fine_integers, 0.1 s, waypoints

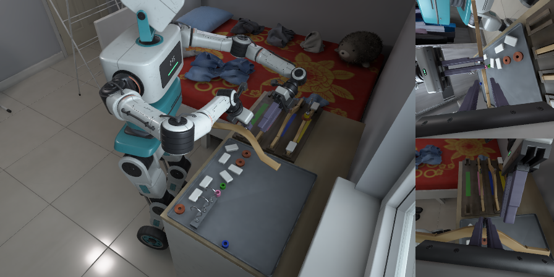R 451 18 970, 26 48 -84, 87 -49 0, 11. L 514 12 981, -41 -73 -55, 27 48 -84, 32. Base. Camera 553 -875 1772, -21 68 -70, 96 28 -2
45133,1783,97046,-23836,-13996,-7011,1109,51422,1207,98106,-6458,-24887,13473,3241,0,0,0

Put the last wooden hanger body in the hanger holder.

45131,1732,97027,-23939,-13848,-6953,1,50786,21,97284,-6626,-24906,13430,3241,-4,5,1
